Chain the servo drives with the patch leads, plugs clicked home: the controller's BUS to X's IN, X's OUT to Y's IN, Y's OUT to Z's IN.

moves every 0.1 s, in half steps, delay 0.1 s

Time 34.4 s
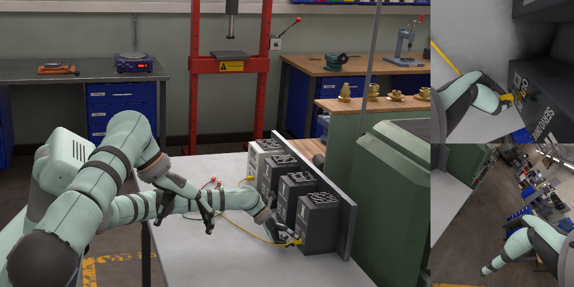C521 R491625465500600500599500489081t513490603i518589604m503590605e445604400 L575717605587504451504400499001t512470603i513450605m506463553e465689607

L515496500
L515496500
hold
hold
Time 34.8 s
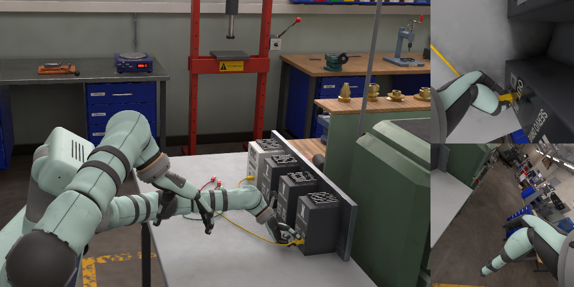C521 R490625465500600500599500489081t513490603i518589604m503590605e445604400 L576717606587504451504400499001t510470603i513450605m506463553e468689606

hold
L504496498
L498496496t505484494i504519492
Lt501494498i501507498
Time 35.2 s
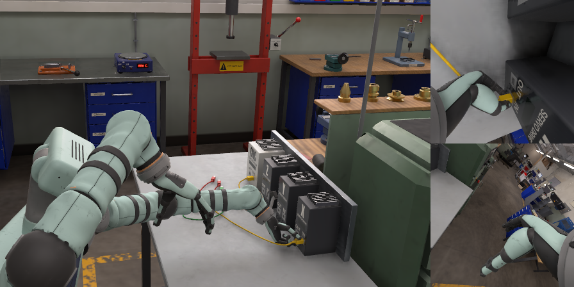C521 R491625465500600500599500489081t513490603i518589604m503590605e445604400 L576717606587504451504400499001t511470603i513450605m506463553e467689606

Lt499500500i500499500
Lt500501500i500499500
L498494496t500501500i500498500
Lt500502500i500498500
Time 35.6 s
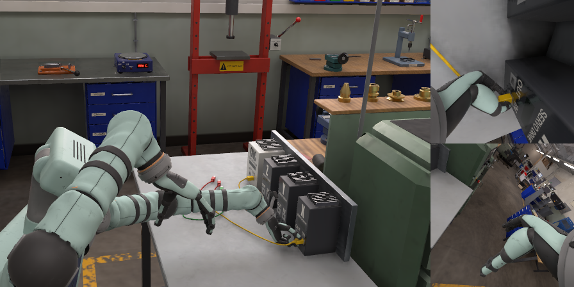C521 R491625465500600500599500489081t513490603i518589604m503590605e445604400 L577717605587504452504400499005t510472603i513447606m506463553e467689606

Lt500503500i500497500
hold
Lt501502500m500500502
Lt502502501m500500505
